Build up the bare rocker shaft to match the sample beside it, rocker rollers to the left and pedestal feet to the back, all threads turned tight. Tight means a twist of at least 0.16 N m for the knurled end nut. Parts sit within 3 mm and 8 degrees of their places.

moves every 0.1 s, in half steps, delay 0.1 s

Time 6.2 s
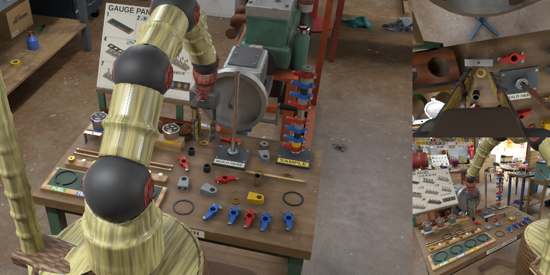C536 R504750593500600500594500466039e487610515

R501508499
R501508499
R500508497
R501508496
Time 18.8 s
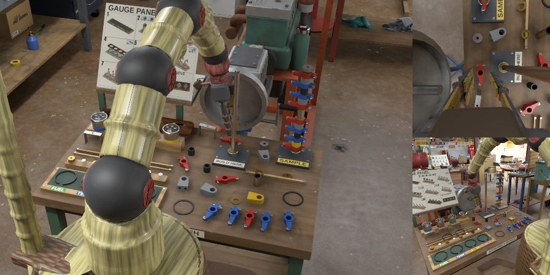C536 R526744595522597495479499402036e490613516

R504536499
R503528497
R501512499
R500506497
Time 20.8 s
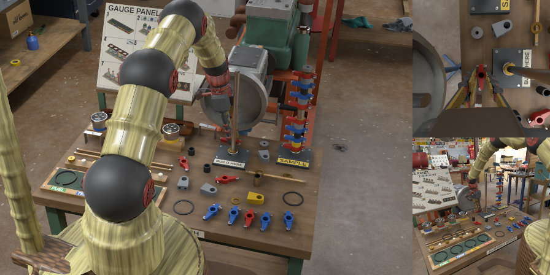C536 R526752595522597495479500402025e491617518

R501424499
R499404496
R500382497
R499370496497502500500
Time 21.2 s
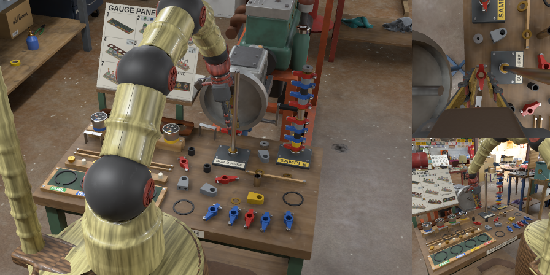C536 R526736595522597496479501402025e489605513

R496364496
R492366494
R489366491500502500500
R489366489
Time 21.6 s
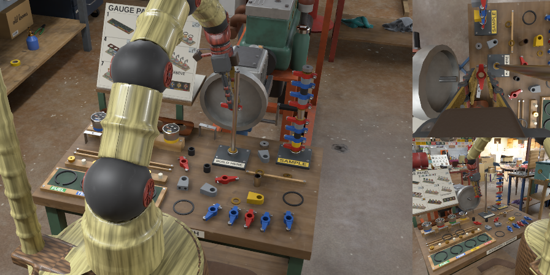C536 R525710595522597495479500402025e487592505

R489366480
R493368473
R500378460499502501500
R508392451
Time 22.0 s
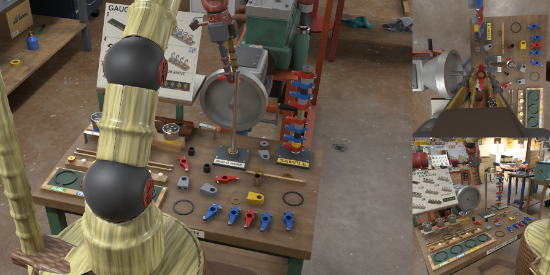C536 R523683591522597496478501402025e484579495

R515416444
R519442442
R519470451
R515486463
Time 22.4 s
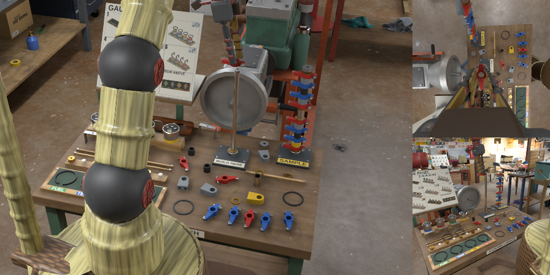C536 R525668580522598496477501403025e483570484

R507494479
hold
hold
hold
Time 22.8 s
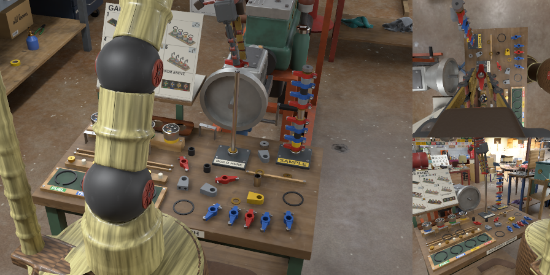C536 R527668577522598495477500403025e483569483

R501498496
R503502497500498500500
R501506499500494500500
R501508499
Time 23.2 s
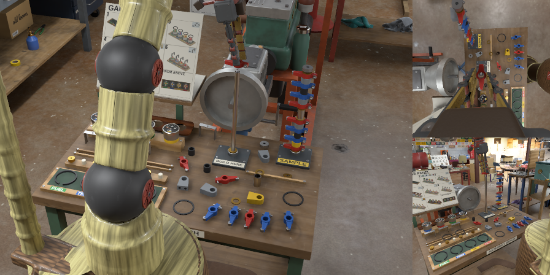C536 R527668577522597495478500402025e484570483

R500508497
R501508496
R501508496
R501510496
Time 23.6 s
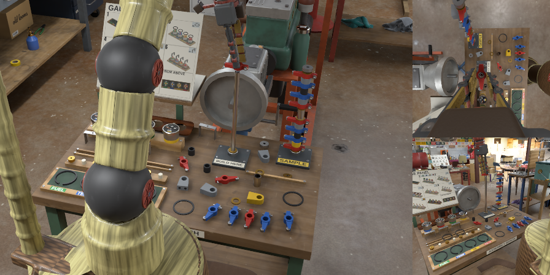C536 R527671577522597495480500402025e484570483

R500510497
R500510497
R500508497
R501508496
